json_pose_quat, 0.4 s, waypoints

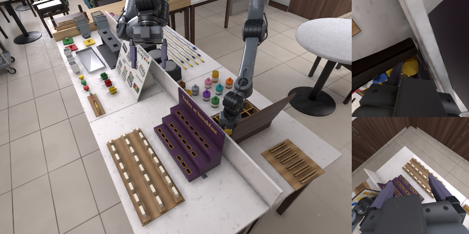R 571 -180 508, 65 0 -76, 0 -100 0, 94. L 519 137 83, 0 0 -100, -7 -100 0, 42. Base. Camera 1192 -8 922, -67 -10 -73, -8 99 -6
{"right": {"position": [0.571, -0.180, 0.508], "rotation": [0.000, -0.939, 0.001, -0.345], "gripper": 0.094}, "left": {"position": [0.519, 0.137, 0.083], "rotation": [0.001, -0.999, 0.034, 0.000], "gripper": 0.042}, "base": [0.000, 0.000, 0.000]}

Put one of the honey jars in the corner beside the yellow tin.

{"left": {"position": [0.518, 0.137, 0.085], "rotation": [0.000, -0.999, 0.034, 0.000], "gripper": 0.060}}
